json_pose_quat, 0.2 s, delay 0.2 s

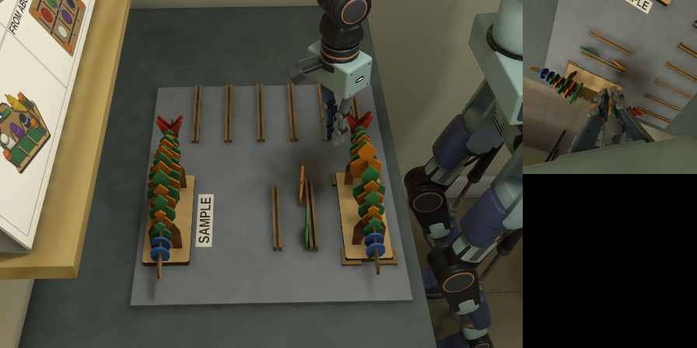R 450 195 199, -1 -1 -100, 58 -81 0, 8. Base. Camera 672 1150 1097, -6 -69 -72, -99 10 -1
{"arm": {"position": [0.450, 0.195, 0.199], "rotation": [0.002, 0.952, 0.305, -0.007], "gripper": 0.008}, "base": [0.000, 0.000, 0.000]}

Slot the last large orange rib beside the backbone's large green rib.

{"arm": {"position": [0.474, 0.187, 0.185], "rotation": [0.001, 0.895, 0.446, -0.001], "gripper": 0.009}}
